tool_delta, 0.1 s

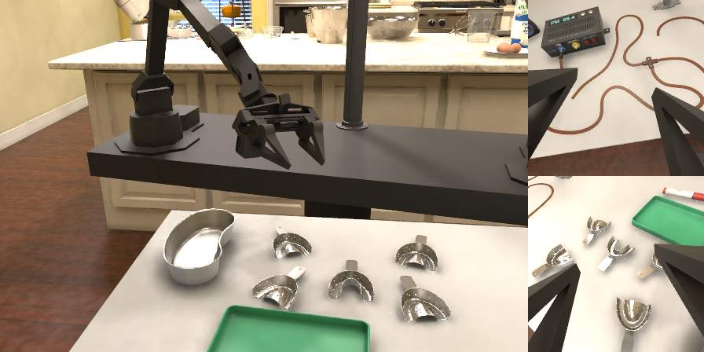R 55 268 716, 41 53 -74, -82 -13 -56, 66. L 766 214 713, -13 58 -80, -84 37 40, 66. Camera 430, -1 38 93, 100 2 0

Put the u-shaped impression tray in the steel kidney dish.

R504490544490493511500 L500500500500500500500
